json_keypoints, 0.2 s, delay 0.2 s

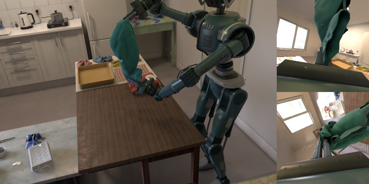R 564 -89 1369, 89 6 -46, -46 13 -88, 7. L 578 -66 1005, 71 -57 40, -62 -79 -2, 3. Base. Camera 800 1292 1656, -17 -86 -48, -97 24 -9
{"right": {"points": [457.8, -96.0, 1423.8, 570.4, -91.1, 1380.4, 558.1, -87.7, 1357.1]}, "left": {"points": [492.3, 3.1, 956.9, 570.9, -74.6, 1005.1, 585.1, -56.5, 1005.5]}, "base": [0.0, 0.0, 0.000]}

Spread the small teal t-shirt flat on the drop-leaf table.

{"right": {"points": [458.4, -105.1, 1418.8, 570.2, -98.3, 1374.0, 557.8, -95.3, 1351.0]}, "left": {"points": [490.4, 9.3, 967.9, 570.4, -69.0, 1012.4, 584.2, -52.2, 1011.8]}}
